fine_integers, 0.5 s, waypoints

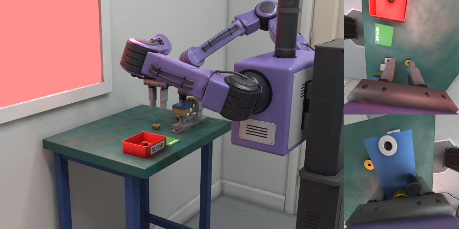R 465 -128 55, 0 0 -100, -100 -5 0, 61. L 508 21 112, 0 0 -100, 100 5 0, 36. Base. Camera -454 1236 538, 57 -77 -29, -80 -60 1
46528,-12799,5470,22714,-21697,-28,6050,50781,2117,11160,-21675,-22741,-15,3568,0,0,0

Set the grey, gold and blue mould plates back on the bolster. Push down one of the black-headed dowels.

45887,-12366,5840,22722,-21690,22,5042,50607,2161,11277,-21686,-22754,-33,3568,-11,0,0
